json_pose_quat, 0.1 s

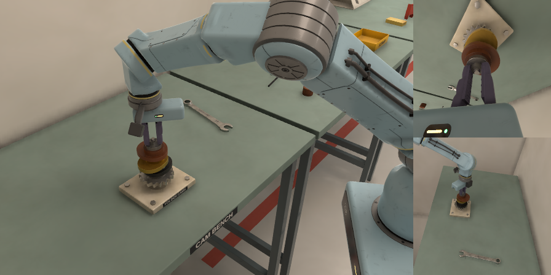R 635 -26 145, 0 0 -100, 95 32 0, 16. Camera 394 638 639, 14 -80 -58, -99 -17 0
{"arm": {"position": [0.635, -0.026, 0.145], "rotation": [0.002, -0.585, -0.811, 0.000], "gripper": 0.016}}

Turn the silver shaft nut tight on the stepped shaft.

{"arm": {"position": [0.635, -0.030, 0.145], "rotation": [-0.001, -0.772, -0.635, 0.003], "gripper": 0.000}}
